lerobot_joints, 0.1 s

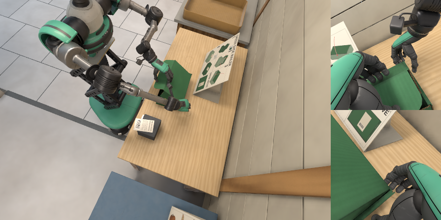R joints 101 21 -140 56 -13 31 144, 627 -122 874, -19 20 -96, 84 54 -6, 57, tips 15 11 125, 21 83 125, 4 82 126, -12 83 121, -27 85 109. L joints 65 24 -76 113 18 -82 87, 485 -67 988, 22 -25 -94, -97 -3 -22, 57, tips 15 -10 125, 21 -82 125, 4 -82 126, -13 -83 122, -27 -85 109. Torso joints 298. Base. Camera 635 -632 1840, -7 42 -91, 94 34 8
{"right_j1.pos": 100.8, "right_j2.pos": 21.0, "right_j3.pos": -140.3, "right_j4.pos": 56.1, "right_j5.pos": -13.2, "right_j6.pos": 30.8, "right_j7.pos": 143.8, "right_grip.pos": 59, "right_thumb_x.pos": 14.9, "right_thumb_y.pos": 11.1, "right_thumb_z.pos": 124.6, "right_index_x.pos": 20.8, "right_index_y.pos": 82.8, "right_index_z.pos": 125.2, "right_middle_x.pos": 3.7, "right_middle_y.pos": 82.5, "right_middle_z.pos": 125.5, "right_ring_x.pos": -12.1, "right_ring_y.pos": 82.6, "right_ring_z.pos": 121.3, "right_little_x.pos": -27.3, "right_little_y.pos": 85.2, "right_little_z.pos": 109.5, "left_j1.pos": 65.2, "left_j2.pos": 23.6, "left_j3.pos": -75.6, "left_j4.pos": 113.2, "left_j5.pos": 18.0, "left_j6.pos": -82.5, "left_j7.pos": 87.1, "left_grip.pos": 59, "left_thumb_x.pos": 14.8, "left_thumb_y.pos": -10.3, "left_thumb_z.pos": 124.5, "left_index_x.pos": 21.3, "left_index_y.pos": -82.3, "left_index_z.pos": 125.3, "left_middle_x.pos": 3.8, "left_middle_y.pos": -82.0, "left_middle_z.pos": 125.7, "left_ring_x.pos": -12.6, "left_ring_y.pos": -83.0, "left_ring_z.pos": 121.7, "left_little_x.pos": -27.5, "left_little_y.pos": -85.2, "left_little_z.pos": 109.4, "t1.pos": 297.6, "forward.pos": 0.0, "left.pos": 0.0, "turn_left.pos": 0.0}

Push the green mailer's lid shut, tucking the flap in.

{"right_j1.pos": 100.7, "right_j2.pos": 20.9, "right_j3.pos": -140.2, "right_j4.pos": 55.9, "right_j5.pos": -13.1, "right_j6.pos": 31.0, "right_j7.pos": 143.8, "right_grip.pos": 59, "right_thumb_x.pos": 14.8, "right_thumb_y.pos": 10.8, "right_thumb_z.pos": 124.4, "right_index_x.pos": 20.2, "right_index_y.pos": 82.9, "right_index_z.pos": 125.9, "right_middle_x.pos": 3.7, "right_middle_y.pos": 82.6, "right_middle_z.pos": 125.6, "right_ring_x.pos": -12.1, "right_ring_y.pos": 82.7, "right_ring_z.pos": 121.3, "right_little_x.pos": -27.2, "right_little_y.pos": 85.2, "right_little_z.pos": 109.5, "left_j1.pos": 63.2, "left_j2.pos": 24.3, "left_j3.pos": -80.2, "left_j4.pos": 113.6, "left_j5.pos": 5.1, "left_j6.pos": -79.5, "left_j7.pos": 90.7, "left_grip.pos": 58, "left_thumb_x.pos": 15.6, "left_thumb_y.pos": -11.4, "left_thumb_z.pos": 124.5, "left_index_x.pos": 21.4, "left_index_y.pos": -82.8, "left_index_z.pos": 125.5, "left_middle_x.pos": 3.5, "left_middle_y.pos": -82.2, "left_middle_z.pos": 125.8, "left_ring_x.pos": -12.6, "left_ring_y.pos": -83.1, "left_ring_z.pos": 121.8, "left_little_x.pos": -27.1, "left_little_y.pos": -84.4, "left_little_z.pos": 109.3, "t1.pos": 297.6, "forward.pos": 0.0, "left.pos": -0.1, "turn_left.pos": 0.0}
